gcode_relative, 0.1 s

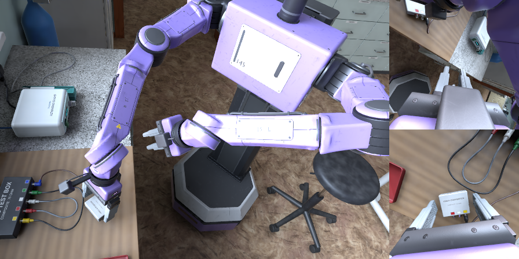R 693 -101 828, 21 -2 -98, -7 -100 1, 86. L 508 -92 959, 9 -68 -73, -27 -72 64, 26. Camera 853 205 1548, -59 -30 -75, -61 77 17

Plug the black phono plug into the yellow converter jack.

T1 G91 G1 X-1.4 Y0.1 Z18.7
